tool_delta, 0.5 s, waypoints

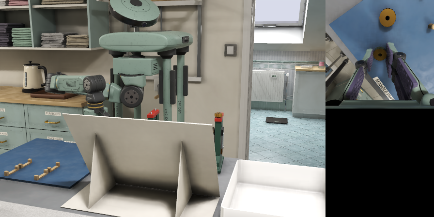R -273 465 1429, 0 100 1, -73 1 -68, 25. Base. Camera 1358, 0 22 98, 100 1 0

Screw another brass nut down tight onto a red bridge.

R556470392499500434498 B500500500
